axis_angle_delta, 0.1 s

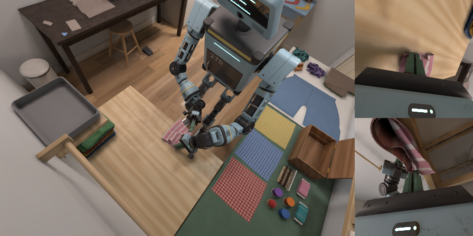R 430 116 775, 90 44 0, -10 20 -98, 3. L 579 131 792, 38 -47 -80, 9 -84 54, 3. Base. Camera 879 252 1709, -42 -24 -87, -70 70 14

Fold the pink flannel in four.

right position: 0.0 0.1 0.0; gripper: 0.1
left position: 0.0 0.8 -0.2; rotation: -1.00 -0.07 0.00 6.0; gripper: 0.0
